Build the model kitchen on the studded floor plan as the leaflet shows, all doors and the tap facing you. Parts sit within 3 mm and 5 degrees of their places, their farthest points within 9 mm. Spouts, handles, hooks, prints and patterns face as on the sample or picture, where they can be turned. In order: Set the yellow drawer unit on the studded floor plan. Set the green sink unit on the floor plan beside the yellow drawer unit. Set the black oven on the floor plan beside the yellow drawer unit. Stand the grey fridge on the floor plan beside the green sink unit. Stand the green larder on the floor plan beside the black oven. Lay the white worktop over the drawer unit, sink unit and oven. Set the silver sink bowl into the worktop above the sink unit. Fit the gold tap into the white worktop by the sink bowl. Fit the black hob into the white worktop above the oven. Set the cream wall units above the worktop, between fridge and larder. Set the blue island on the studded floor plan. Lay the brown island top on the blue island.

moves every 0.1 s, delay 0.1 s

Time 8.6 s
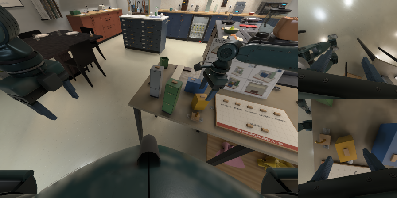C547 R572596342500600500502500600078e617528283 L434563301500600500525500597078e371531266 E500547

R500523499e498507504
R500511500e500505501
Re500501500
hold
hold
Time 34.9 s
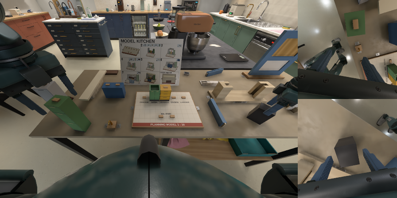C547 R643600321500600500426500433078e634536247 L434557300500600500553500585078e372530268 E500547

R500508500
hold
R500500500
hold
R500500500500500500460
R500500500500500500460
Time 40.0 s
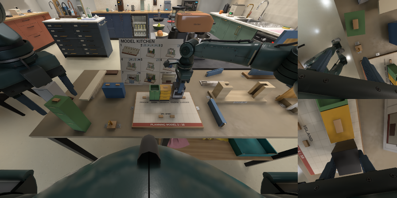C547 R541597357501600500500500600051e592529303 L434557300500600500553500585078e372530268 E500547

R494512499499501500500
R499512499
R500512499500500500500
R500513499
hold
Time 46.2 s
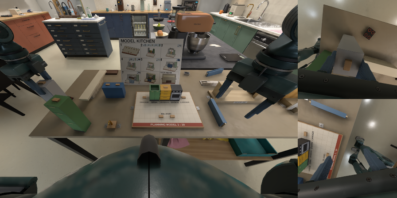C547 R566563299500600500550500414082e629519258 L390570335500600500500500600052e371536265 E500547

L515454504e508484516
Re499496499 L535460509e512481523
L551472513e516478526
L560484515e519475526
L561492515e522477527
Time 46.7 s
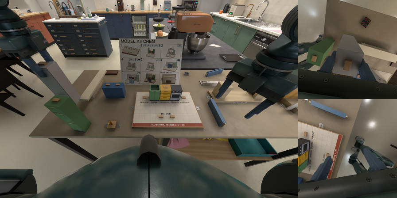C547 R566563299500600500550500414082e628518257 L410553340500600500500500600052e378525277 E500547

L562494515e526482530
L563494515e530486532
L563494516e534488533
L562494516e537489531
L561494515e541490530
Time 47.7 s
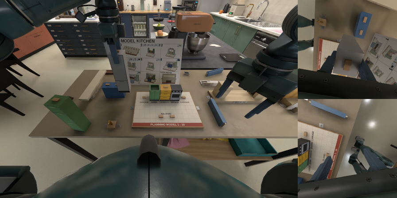C547 R566563299500600500550500414082e628518257 L476551355500600500500500600052e420515307 E500547

L546530512500501500500e540512514
L532529508e526513508
L516524504
L504514501
L499505500
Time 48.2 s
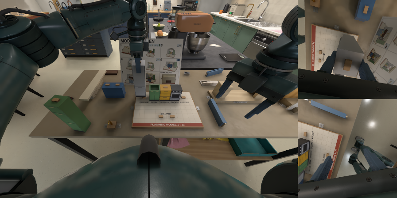C547 R566563299500600500550500414082e628518257 L491565358500600500501500600052e433521311 E500547

L499500500
hold
hold
L505502499
L511506498
L513510498
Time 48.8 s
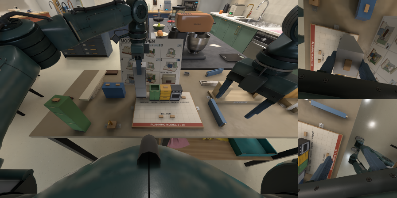C547 R566563299500600500550500414082e628518257 L493566358500600500501500600052e434521311 E500547

L510512499501501499500
L505512500
L501511499
L500511500
L500512500
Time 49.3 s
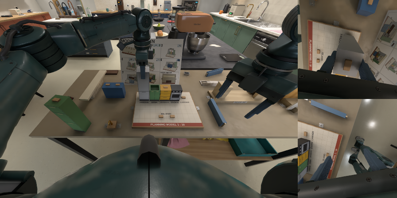C547 R566563299500600501550500414082e628518257 L496572358501600501502499600052e435524312 E500547

L500510500
hold
hold
L500505500
L500503500500500500516
L500502500
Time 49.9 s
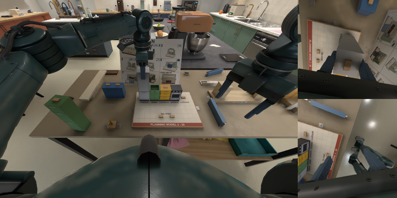C547 R566563299500600500550500414082e628518257 L496572358501600501502499600052e435524312 E500547

hold
L499499500
L499498499
L500491500
L500480500
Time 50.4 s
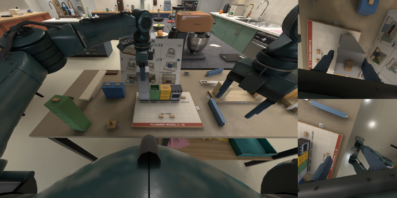C547 R566563299500600500550500414082e628518257 L496571357501600501502499600068e435524312 E500547

L499464500e505479496
L495453497
L481452487500501500500
L465460477500502500510
L452477470500503500500
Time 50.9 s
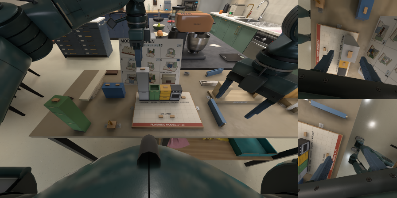C547 R566563299500600500550500414082e628518257 L488549352501600501503499600068e428514308 E500547

L446490466499503500500e440492477
L443497464499503500500e438491470
L443499463499504500500e441498467
L443500463499504501500e446506466
L443500464499504501500e450511463
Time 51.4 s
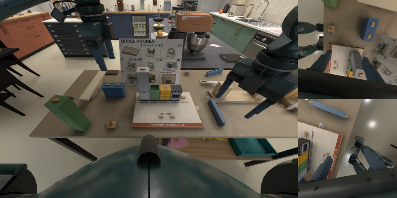C547 R566563299500600500550500414082e628518257 L458546335501600501510498600078e397512294 E500547

L443499464499504500500e453507456
L443500463499503500500e457508452
L443502462498503500500e461514451
L446508465498504501500
L455521471499503501500
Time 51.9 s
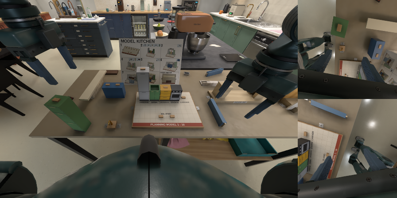C547 R566563299500600500550500414082e628518257 L428546316501600501516499599078e375519269 E500547

L467534478499502501500
L483532489
L494523496
L500512500500500500500
hold
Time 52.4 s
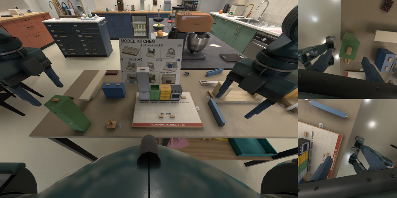C547 R566563299500600500550500414082e628518257 L419559311500600500518500598078e369528259 E500547

hold
hold
L498506502500501500500
L496514503
L497526503
L498533502
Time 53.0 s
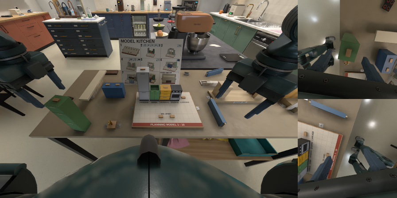C547 R566563299500600500550500414082e628518257 L418564312500600500519500598078e368530258 E500547

L499530500
L500520500
L501510500
hold
L500500500
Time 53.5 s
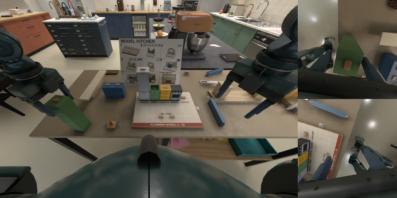C547 R566563299500600500550500414082e628518257 L418575312500600500519500598078e368533256 E500547

hold
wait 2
L500500500500500500460
L500500500500500500460
L500500500500501500460
L500500500500501500460
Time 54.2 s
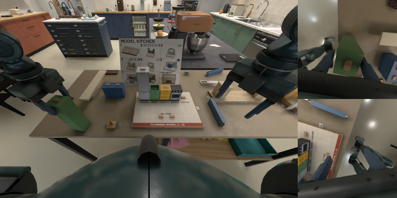C547 R566563299500600500550500414082e628518257 L418575312500600500519500598056e368533256 E500547

L500500500500500500460
L500500500500500500490
L500497500500500500490
L500491500500500500490
L501479501
L502465501e503487506
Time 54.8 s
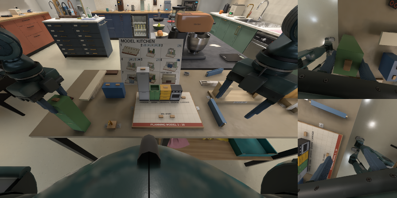C547 R566563299500600500550500414082e628518257 L418572312500600500519500598052e368532257 E500547

L512458504500498500500
L528459509500495500500
L542465514500493501500
L547469517501492501500
L547472516501492500500
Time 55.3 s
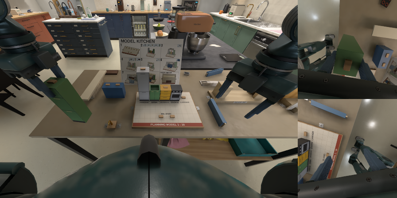C547 R566563299500600500550500414082e628518257 L431553316499600499512501599052e377519273 E500547

L542475513500493499500e528474529
L532481510500495499500
L522487508501497500500
L511493504501498500500
L504497501
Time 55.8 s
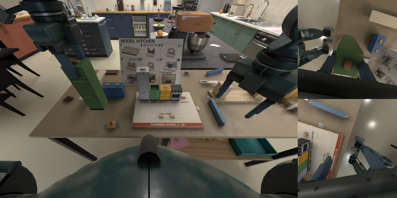C547 R566563299500600500550500414082e628518257 L449543322500600500502500600052e388510283 E500547

hold
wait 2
B500499499
B501494496
B501488491
B501481487
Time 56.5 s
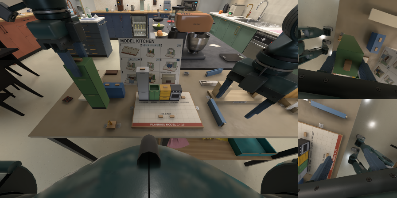C547 R567563299501600500550500414082e630518257 L449543322500600500501500600052e389510284 E500547

B502475483
B502471480
B502468478
B502465476
B503464475
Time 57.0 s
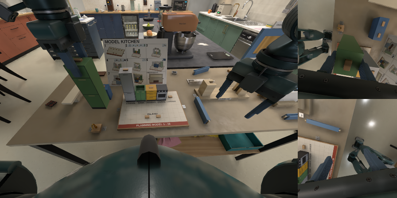C547 R566563299500600500550500414082e631518256 L449543322500600500502500600052e391510284 E500547

B503466476
B502468478
B502471480
B502474482
B502480486
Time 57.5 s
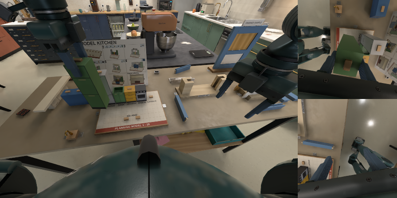C547 R566563299500600500550500414082e630518257 L449543322500600500502500600052e389510284 E500547

B501485490
B500493495
hold
hold
hold
